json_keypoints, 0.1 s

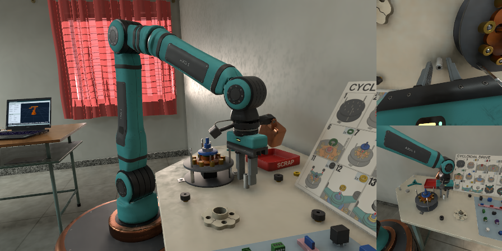R 518 -299 29, 0 0 -100, -59 81 0, 34. Camera 491 -923 282, -19 97 -17, 98 18 -6
{"arm": {"points": [518.0, -299.4, 149.4, 533.9, -321.1, 29.3, 501.8, -277.2, 29.4]}}

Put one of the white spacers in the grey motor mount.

{"arm": {"points": [518.4, -299.2, 148.5, 534.3, -321.1, 28.5, 502.2, -277.1, 28.5]}}
